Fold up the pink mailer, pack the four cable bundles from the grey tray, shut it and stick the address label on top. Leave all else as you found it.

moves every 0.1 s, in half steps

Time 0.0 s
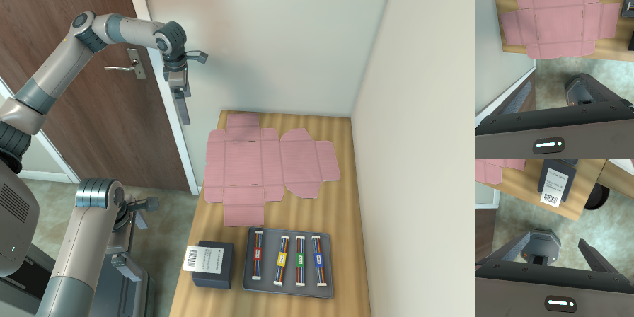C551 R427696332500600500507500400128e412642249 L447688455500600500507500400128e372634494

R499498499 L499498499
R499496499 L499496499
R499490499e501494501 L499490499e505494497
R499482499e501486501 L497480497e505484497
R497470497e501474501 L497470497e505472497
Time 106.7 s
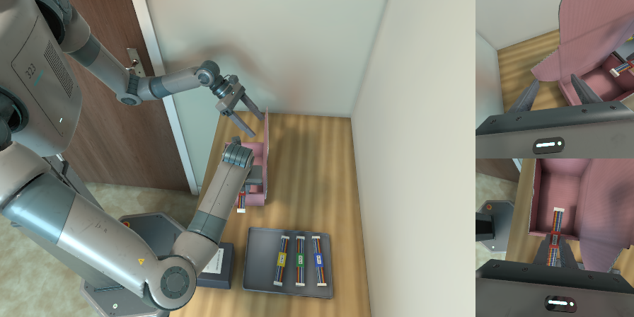C551 R492727399501597526600501494023e454663302 L508717458563572471460498409084e386695493

R510498642
R510498637501496499500
R509498614
R507498586
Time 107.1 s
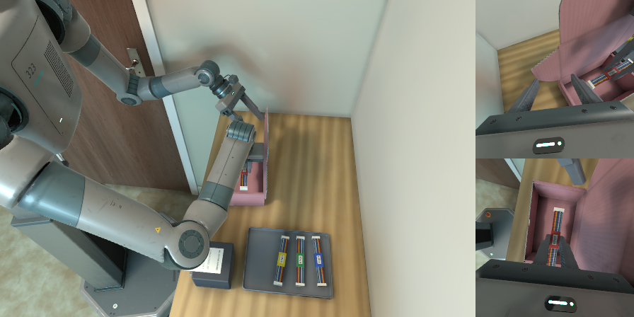C551 R494727419500597526600501496023e460664322 L508717458563572471460498409084e386695493

R503498551
R500498524
hold
hold
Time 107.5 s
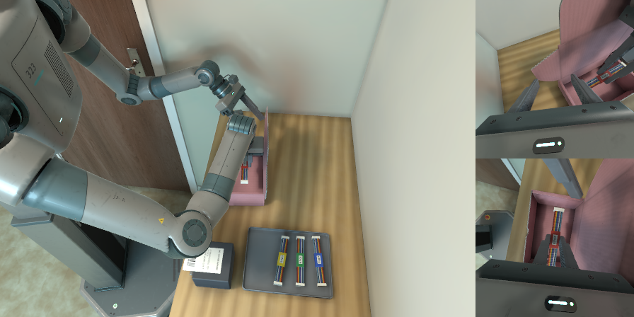C551 R495727424501597526600500496023e461664328 L508717458563572471460498409084e386695493

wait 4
R497498497
hold
hold
R500514497500500497500
R501536499
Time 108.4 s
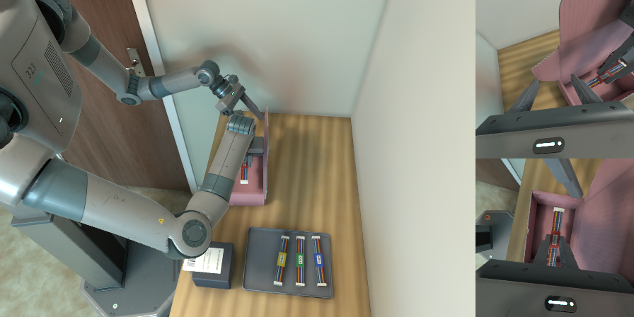C551 R495728424501597526600500496023e460665328 L508717458563572471460498409084e386695494

R503570497498500493500
R504594498499502492500
R504596498
R504586498501500493500
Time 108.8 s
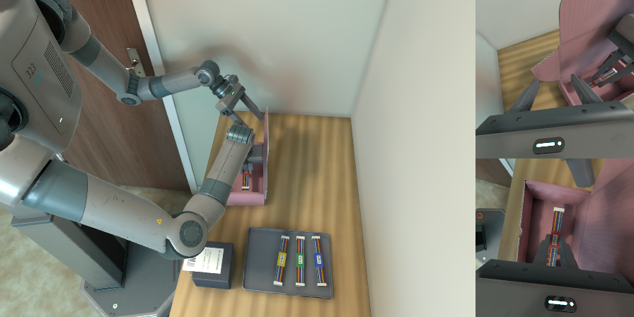C551 R495740424504597526600497496023e457669329 L508717458563572471460498409084e386695493

R503566497
R500552497500500497511
R499532499
hold
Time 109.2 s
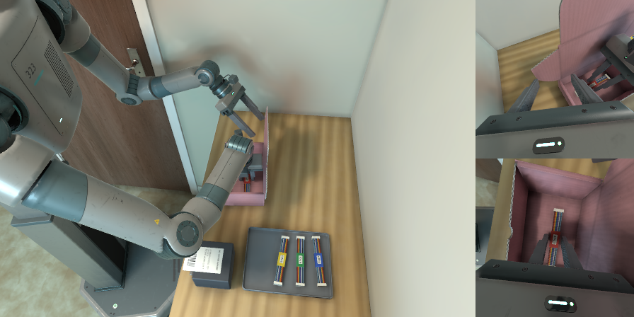C551 R496750424506597526600495496034e454672331 L508717458563572471460498409084e386695493

R499504499
R499496499
R497480497
R496458499501500501500
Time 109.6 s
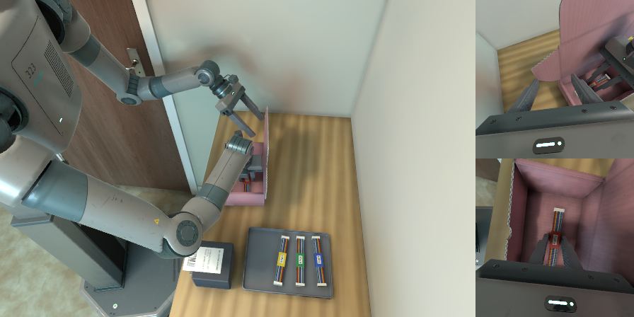C551 R496750424506597525600495495034e454672331 L508717458563572471460498409084e386695493

R494420500502500504500
R493392493501500508500
R491386471501502508500
R488402438499504507500
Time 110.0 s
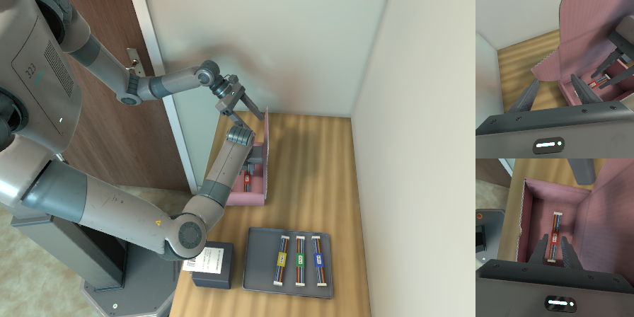C551 R495736423503596526600498495034e457668328 L508717458563572471460498409084e386695493

R485434402499506504500e504474405
R484462373500506503500
R483482357500508503500
R481490350500508503500
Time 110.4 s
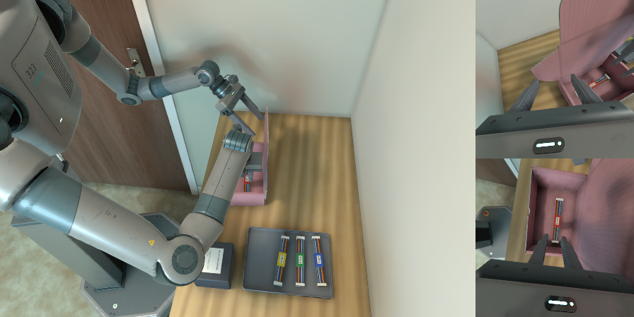C551 R493728406503597526600500492034e456665311 L508717458563572471459498409084e386695494

R482492348500508500500
R486492349500508500500
R499498350500508500500
R515506353500510500500
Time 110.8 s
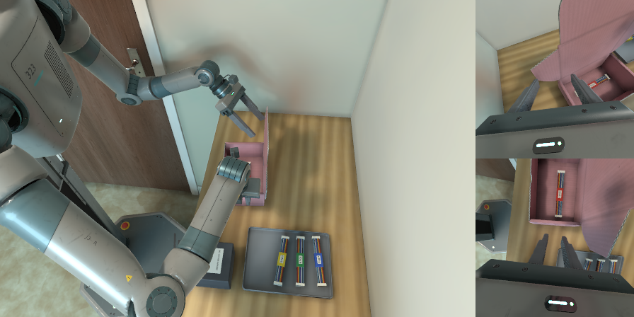C551 R491727383504596526599500487034e449661290 L508717458563572471460498409084e386695494

R540516362499510501500
R563528374499510501500
R588536388500510500500
R603542402500510500500
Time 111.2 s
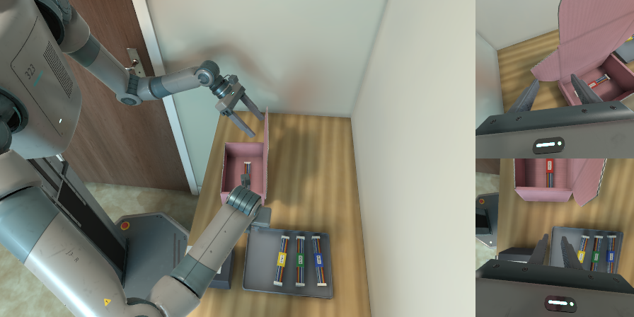C551 R499731362504597526598501482034e444657279 L508717458563572471460498409084e386695494

R609544410499510499500
R608544417499508499500
R589538429499506499500
R568528448500506497500
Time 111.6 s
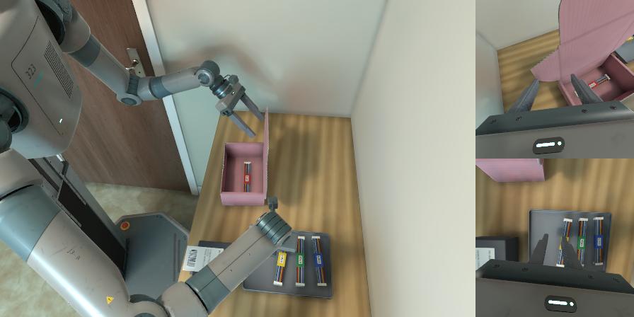C551 R516738349505597526597501478034e447656281 L508717458563572471460498409084e386695494

R542514468
hold
hold
hold
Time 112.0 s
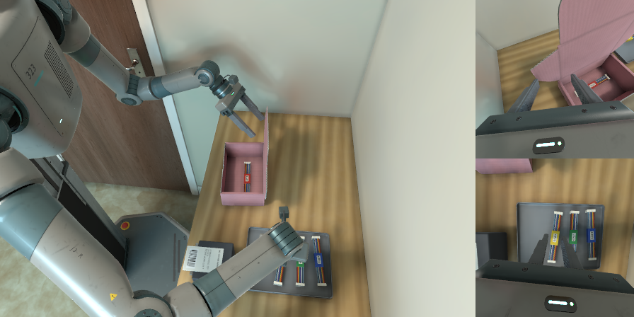C551 R522740345506596526597500476034e448656282 L508717458563572471460498409084e386695494

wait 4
R497498503
hold
hold
R499512501
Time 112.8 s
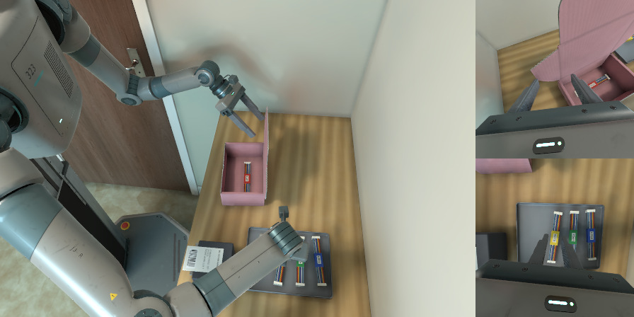C551 R522740345507597525597500476034e448656282 L508717458563572471460498409084e386695494

R497526500
R497540500
R497546500
R499544501
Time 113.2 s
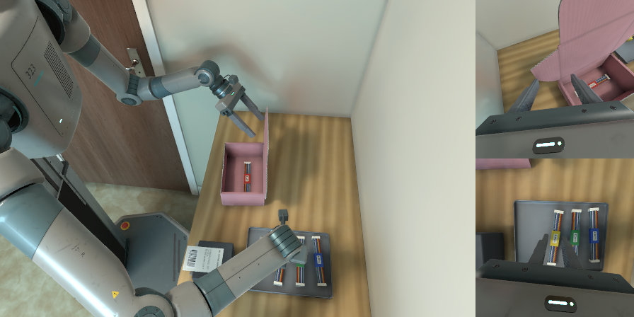C551 R522745345506597525597500476034e448658284 L508717458563572471460498409084e386695494

R500538500
R499526499
hold
R497504500
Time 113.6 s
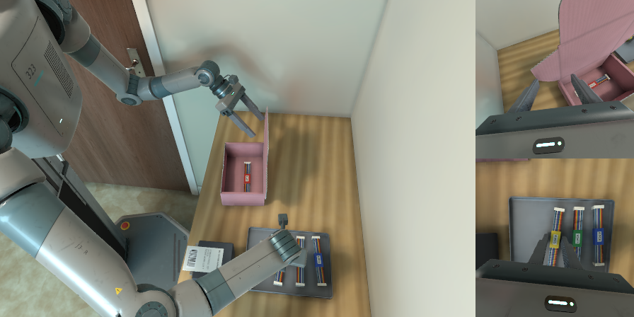C551 R522751345506597525597500476034e447660286 L508717458563572471460498409084e386695494

R497498500499500501485
hold
hold
R499498501
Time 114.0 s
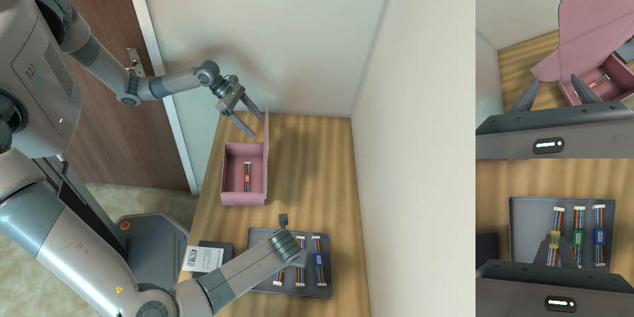C551 R522751345506597525597501476023e448660287 L508717458563572471460498409084e386695494

R499494501
R499480501
R499458501
R500420500501498499500
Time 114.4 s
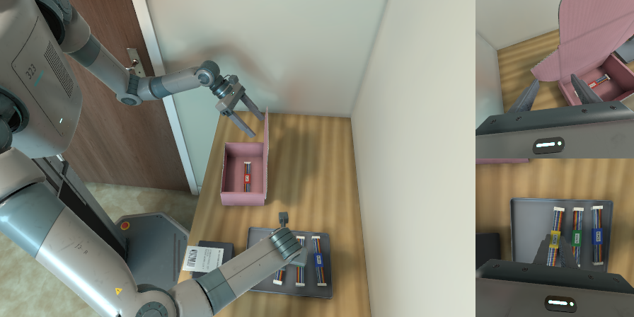C551 R522748345506597525597500476023e448659286 L508717458563572471460498409084e386695494

R495390503500496500500e511452464
R477376517500492500500
R451384534500492500500
R421420556500490500500
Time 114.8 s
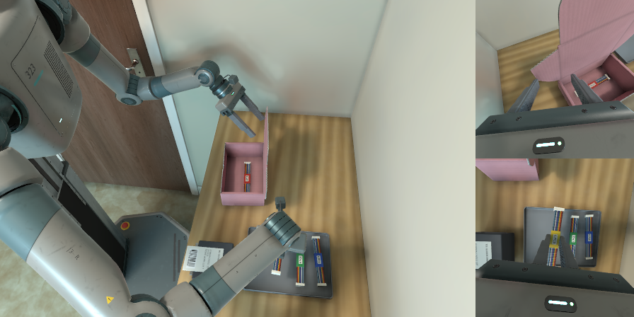C551 R518730348506597525598499479023e448652280 L508717458563572471460498409084e386695494

R400454574501492501500
R386480586501492501500
R383492594501492501500
R389498605501492501500
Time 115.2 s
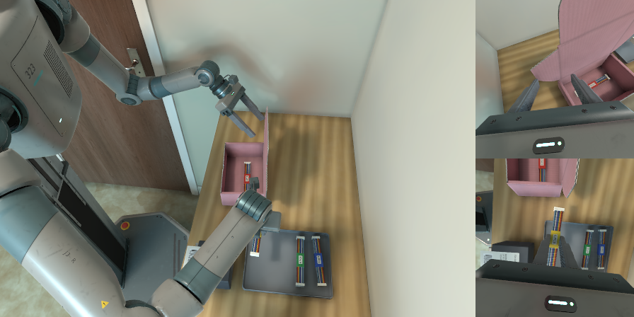C551 R502727361505597525599500483023e445653277 L508717458563572471460498409084e386695494

R401500615501492501500
R422500628500492500500
R442500638499492501500
R461500644499490501500
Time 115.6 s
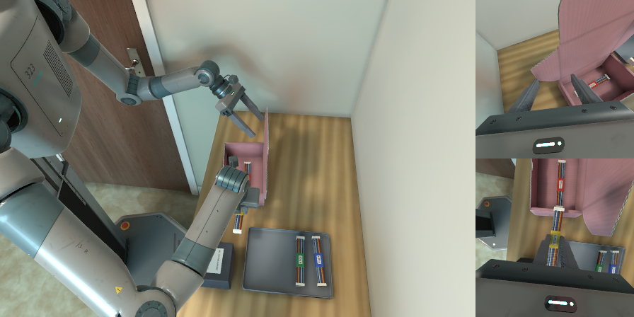C551 R490727380503597525599500487023e447660286 L508717458563572471460498409084e386695493

R475498649500492500500
R482500650500492500500
R485498650501492499500
R485498650501492499500
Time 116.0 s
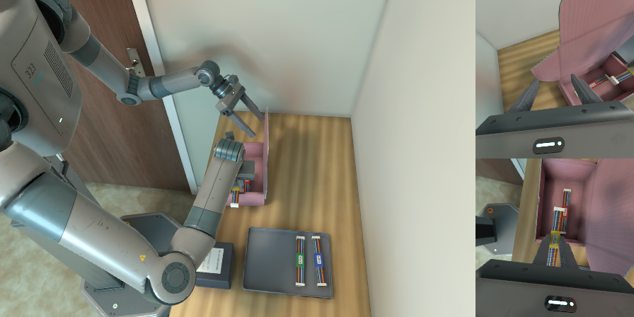C551 R487727403502597525600500492023e453665305 L508717458563572471460498409084e386695493

R488498644501492499500
R489498621
R491498591
R494498556
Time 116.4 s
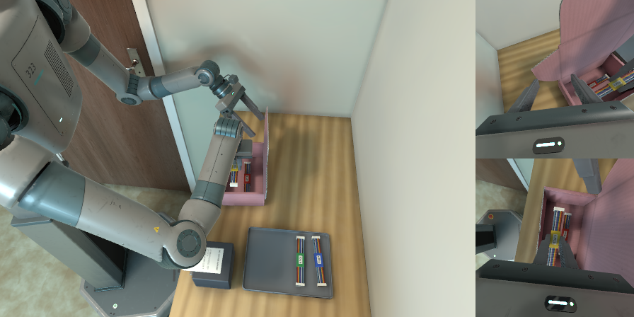C551 R486727422501597525600500495023e457667323 L508717459563572471460498409084e386695493

hold
hold
hold
hold
hold
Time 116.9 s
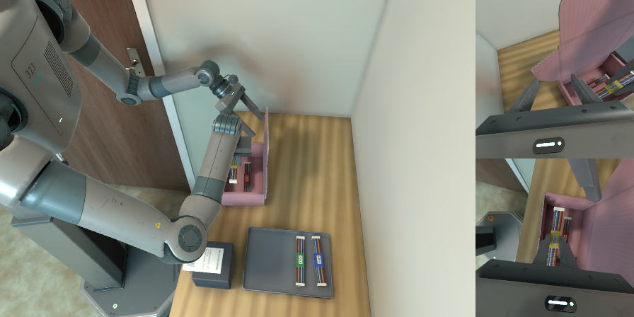C551 R485727424501597526600500495023e457668326 L508717458563572471460498409084e386695493

hold
hold
R498498496
hold
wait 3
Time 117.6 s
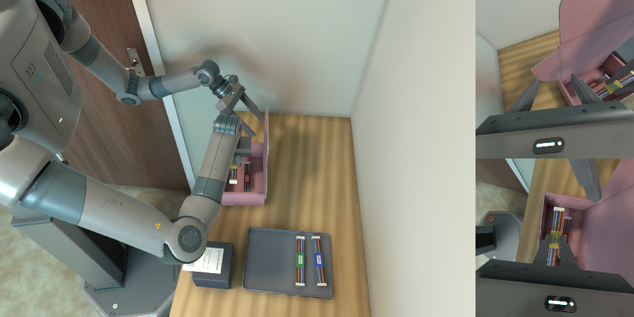C551 R485727424501597526600500495023e457668326 L508717458563572471460498409084e386695493

R499514499500498500500
R499536499
R499570499
R499594499
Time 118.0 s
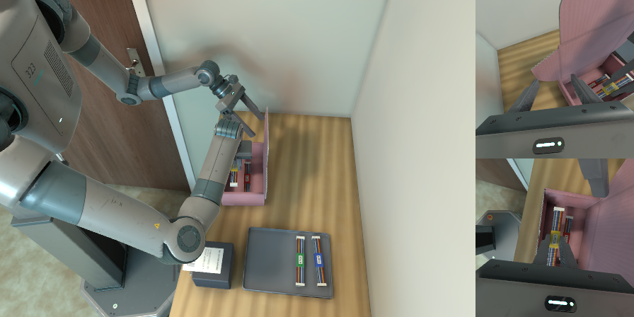C551 R485734424501597526600501496023e456669327 L508717458563572471460498409084e386695493

R499596499
R499586499
R499566499
R499552499500500500511
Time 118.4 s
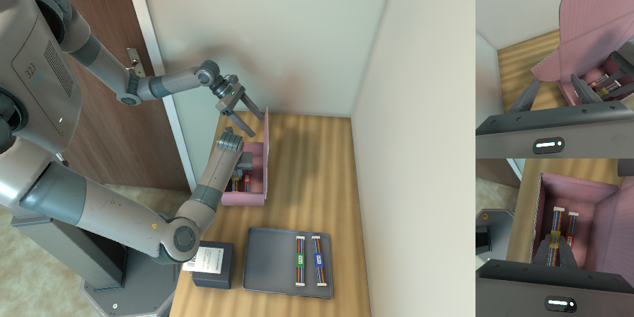C551 R485747424501597526600500496023e452673328 L508717458563572471460498409084e386695493

R497532497
hold
hold
R499498499
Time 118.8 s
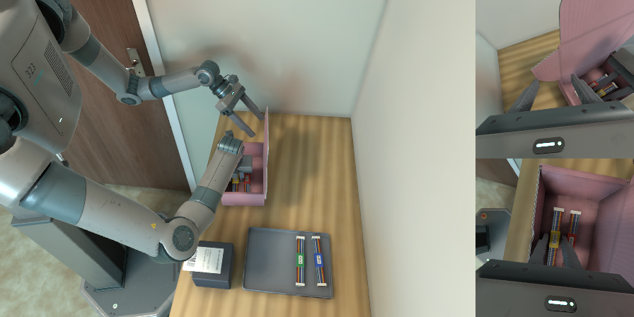C551 R485750424500597526600501496034e451674329 L508717458563572471460498409084e386695493

R499480499
R499458499
R499420499e528472487
R500392494
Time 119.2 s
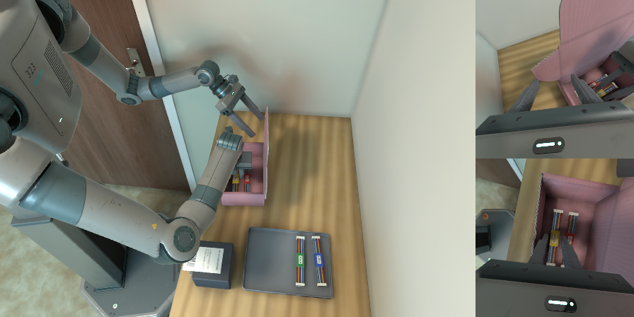C551 R485744424501597526600501496034e452673328 L508717458563572471460498409084e386695493

R502386470
R503402439500502500500
R506434399
R508462373500504500500
